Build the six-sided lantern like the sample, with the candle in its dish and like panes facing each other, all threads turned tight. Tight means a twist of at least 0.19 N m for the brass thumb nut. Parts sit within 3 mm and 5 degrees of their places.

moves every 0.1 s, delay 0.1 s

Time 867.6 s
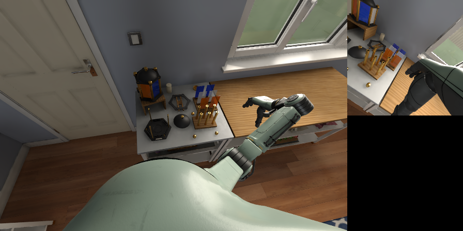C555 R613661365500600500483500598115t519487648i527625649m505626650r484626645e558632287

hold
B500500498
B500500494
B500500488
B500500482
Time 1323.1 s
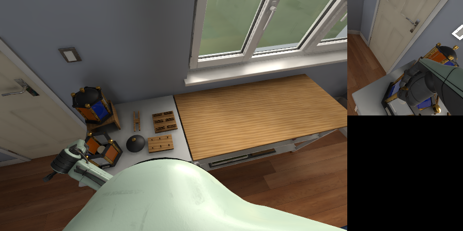C555 R383682312499600500443500582006t530544647i530565649m507573649r487552568e476659255

Rt491518493i498490496m500486495
hold
hold
Rt494512494i498490496
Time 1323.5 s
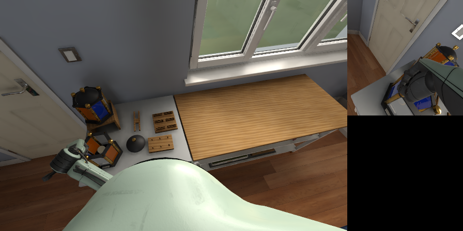C555 R383682312499600500444500583000t533553645i530566649m508570649r487552568e476659255

Rt493501498i499499499m500496497r500498503
Rt490483502i500512501m500507500r500496508
Rt489474504i501518502m500514501r500499508
Rt487471505i501518502m500514501r500499507
Rt486476503i500513501r500500505
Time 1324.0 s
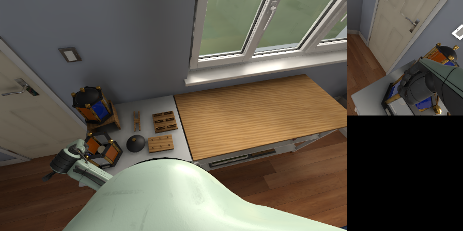C555 R383682312500600500444500583023t526536647i531578650m508578649r487549575e476659255

Rt494493501i500509500m501506501r500499504
Rt499502500
Ri499504499
Rt502504500
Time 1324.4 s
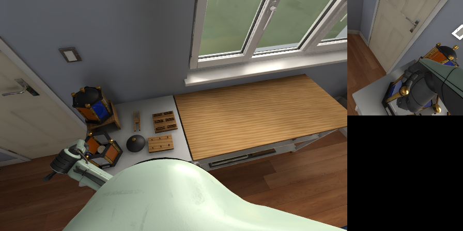C555 R384682312499600499443500582042t518524649i532585650m508584649r487549580e476659255

Rt501502500i498502500
Rt500502500i499499500
Rt500501500i500497500
R501501500500499500500i500496500
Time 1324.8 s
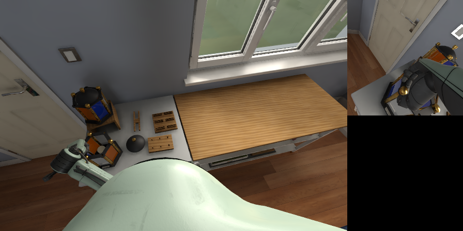C555 R384682312500600500444500583039t519528649i530587650m509585650r487549580e475659255

R501500501500494499500i500496500m500501501
R501499502500488499500m499500501
R501500502500485500500
R501500501500484500500i500501500
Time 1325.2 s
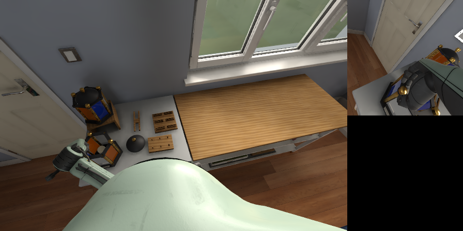C555 R384682313500600500434500575037t519528649i530583650m508585650r487549580e477659256

R501500500500484500500m500499500
R500500500500485500500
R500500500500485500500
R499500500500485500500
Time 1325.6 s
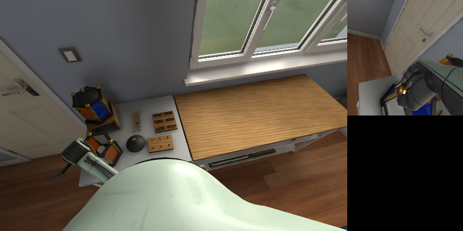C555 R384682313501600501420500560037t519528649i530584650m508584650r487549580e478660257

R500500500499485500500
R500500500499486500500
hold
R500500500500498500500m501500499
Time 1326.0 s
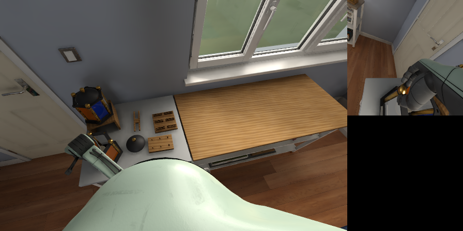C555 R384682313501600500408500538036t519528649i530584650m508584650r487549580e477659259

Rm501499499
Rt500504500i500497500m500495500
Rt500505500i500496500
Rm500496500
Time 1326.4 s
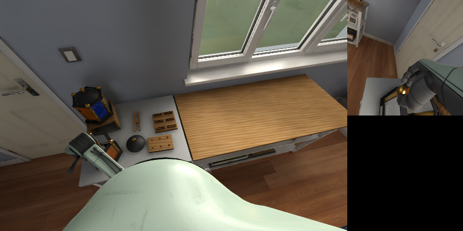C555 R384682313501600500407501538035t519529649i530583650m509582649r487549580e478659260

Rt500504500i500496500m500495500
Rt500504500i500496500m500495500
Rt500501500i500496500m500495500
Rt500499500i500496500m500495500
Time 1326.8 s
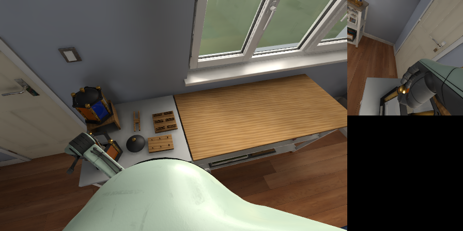C555 R384682313501600500407501538024t520534649i530578650m508576650r487549580e477659259

Ri500496500m500495500
Rt500499500i500496500m500495500
Ri500496500m500498500
Ri500496500m500500499
Rt500503500i500499500m500498499
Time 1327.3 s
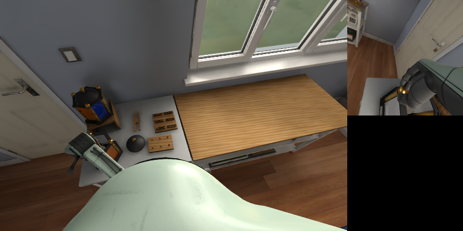C555 R384682313501600500408500538020t519532649i531572650m508571650r487549580e477659259

Rt501516496i499494498m499492497r500500498
Rt502525493i498490496m499487495r500500496
Rt502525492i498489496
Ri498488496m499488495r500500496
R500500500500505500500r500500497
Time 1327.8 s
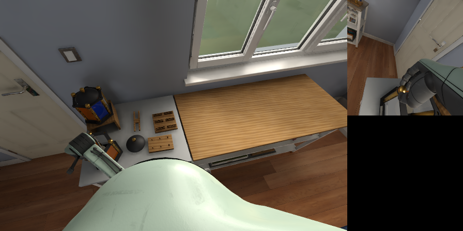C555 R384682313501600500408500538015t519535648i530571650m508568650r487549577e478659259

R500500500500511500500r500500497
R500499500500515500500m500489495r500500497
R500500500500516500500
R500500500500516500500t505525492m500488494r500501497
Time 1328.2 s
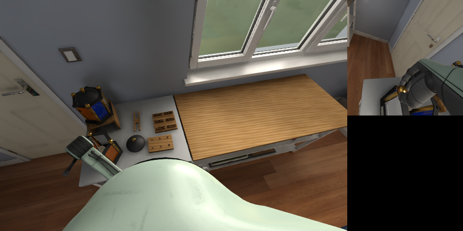C555 R384682313500600500416500554014t517536648i531570650m508568650r487549572e478659257

R501500500500516500500t507528490i498488495m499486493r500501497
R501500500500515500500t508531489i497487495m499484492r500501497
R500500501500515500500t510533488i497486494m499482491r500501498
R500500501500516499500r500502498
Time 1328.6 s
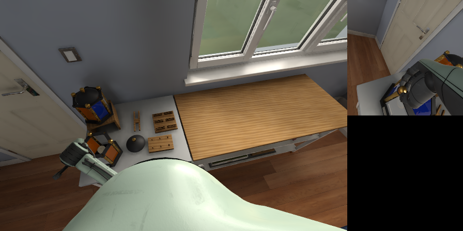C555 R384682313500600500428500570013t514536648i531569649m508569650r487550569e478660256

R500499500500516499500t512533488
R500499499500511500500t513533488
R500500499500505500500
Rt516533487m496481490
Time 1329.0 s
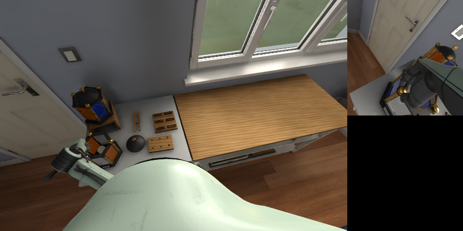C555 R385682313500600500444500583013t512536648i531568649m511569650r487552567e476659255

hold
Rt516529490i497488495m497483491
Rt507513497i499494498m500493497
Rt500499500i500499500m501501501
R499499499t499499500i500499500m501502500
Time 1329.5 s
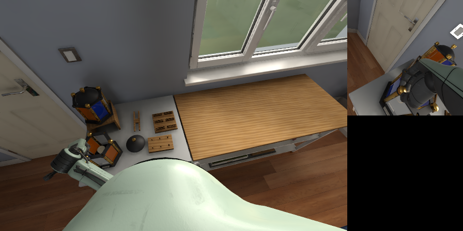C555 R385682313500600500445500583013t513536648i531570649m509568650r487552567e475659255

Rt500499500i499500500m501502500
Ri499500500
Rt501498500i500502499m500502500
Rt502495500i500506499m500506499r500499502
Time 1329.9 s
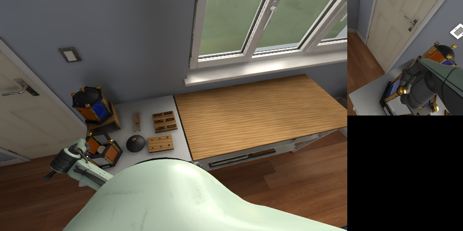C555 R384682313501600500445500584018t511534648i531571650m510571650r487552567e475659255

Rt506492500i500511499m500513499r500498506
Rt506493501i500512501m498514500r500497508
Rt505497501i500507501m498508500r500498508
Rt503501501m498501500r500499506
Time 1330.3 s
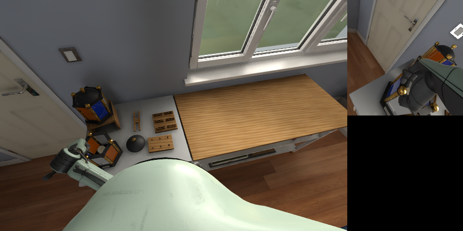C555 R384682313501600500445500584035t516527648i531581649m510583650r487549573e475659255

Rr500500504
hold
hold
R500495500r500500501
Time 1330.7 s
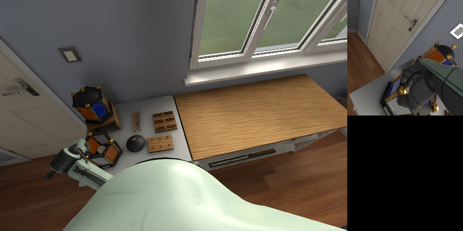C555 R384682313501600500445500584036t519528649i531583650m508584650r487549579e475659255

R500490501
R500485503
R499484506
R497485513500499500500
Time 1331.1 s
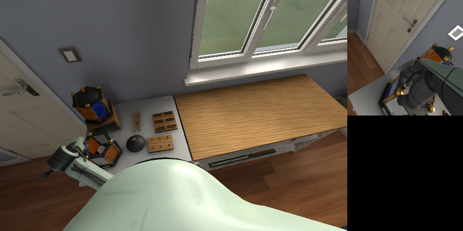C555 R384677314500600500445500584036t519528649i531583650m508584650r487549580e474659256

R495487522
R495492529500499500500
R494497533500498500500
R493501539
